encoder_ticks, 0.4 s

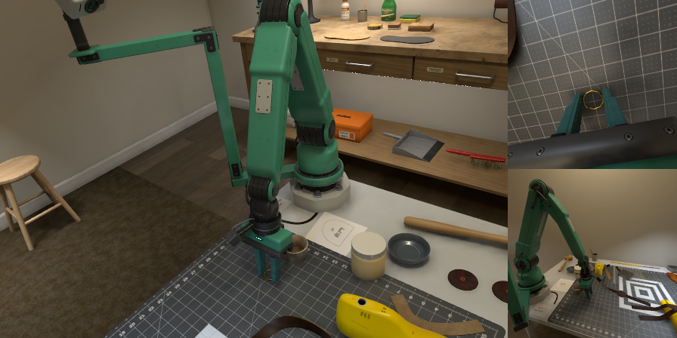R joints 32 19 137 15 -167, 283 -179 16, 13 -8 -99, -70 -71 -3, 31. Camera 904 -159 685, -85 -2 -53, 7 99 -14
2416,2261,3612,2216,144,31

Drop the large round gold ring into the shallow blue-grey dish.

2376,2178,3609,2300,140,21
